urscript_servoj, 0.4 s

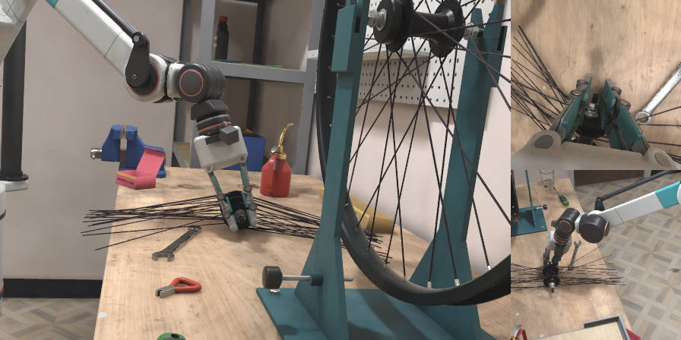R joints -10 35 124 0 66 -118, 784 129 41, 40 7 -91, -72 -60 -36, 23. Torso joints 18. Camera 1303 -673 275, -52 84 -15, 84 54 10
servoj([-0.1669, 0.6097, 2.1616, 0.0061, 1.1447, -2.0608])
rq_move(206)
set_torso([0.018])

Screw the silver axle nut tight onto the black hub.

servoj([-0.0488, 0.6160, 2.5678, 0.6243, 0.6372, -2.4225])
